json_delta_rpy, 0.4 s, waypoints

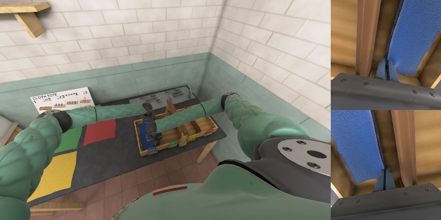R 533 -88 35, 0 0 -100, -2 -100 0, 3. L 723 -92 34, 0 0 -100, 2 100 0, 6. Base. Head -20 48. Camera 140 -30 863, 62 -23 -75, -34 -94 0

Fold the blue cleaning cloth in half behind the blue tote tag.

{"right": {"position": {"x": 0.0, "y": -0.2, "z": -0.2}, "grip": 0.20}, "left": {"position": {"x": 0.9, "y": 0.0, "z": 0.0}, "rotation": {"roll": 0.0, "pitch": -0.1, "yaw": 0.0}, "grip": 0.20}, "base": {"forward": -0.1, "left": 0.0, "turn_left": 0.0}}
